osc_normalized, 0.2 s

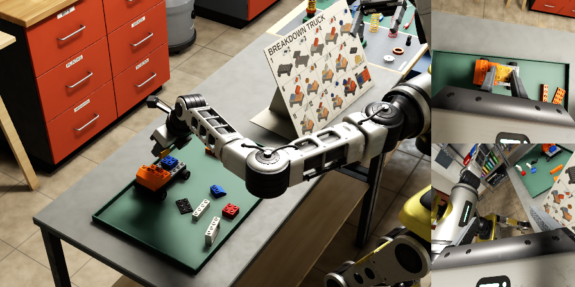R 325 -66 1171, -39 79 -48, 89 20 -40, 110. L 484 519 960, 52 11 -85, 19 -98 -1, 31. Base. Camera -611 1185 1989, 62 -48 -62, -61 -79 -1

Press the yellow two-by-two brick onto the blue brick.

[0.000, 0.000, 0.000, 0.000, 0.000, 0.000, -1.00, 0.023, -0.107, -0.118, 0.001, -0.010, 0.081, 0.68, 0.000, 0.000, 0.000]
